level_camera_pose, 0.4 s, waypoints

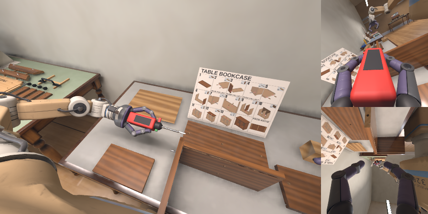R 395 324 105, -75 53 40, -47 0 -88, 46, tips 0 -32 145, 0 31 146. L -39 372 293, 94 0 -35, -32 42 -85, 34, tips 0 24 145, 0 -26 146. Base. Head 28 44. Camera 594, 0 70 72, 100 0 0
R599581276425553540453500412046t500500500i500500500 L490593323594500465468542415034t500500500i500500500 B500500500 E500500

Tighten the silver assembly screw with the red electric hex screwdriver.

R599584276425553540453500412046 L490595323594500465468542415020t500460478i500555462
